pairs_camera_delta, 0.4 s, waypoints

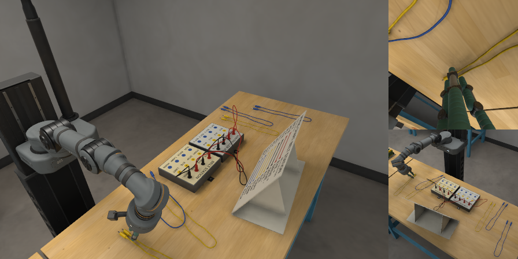R -202 354 914, -31 61 73, 74 64 -22, 24. Base. Camera 832, -5 -83 -56

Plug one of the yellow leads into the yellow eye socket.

position x=-6 y=+12 z=+13 rotation rx=+1.0 ry=-0.9 rz=+1.2 | base forward=+0 left=+0 turn_left=+0.0
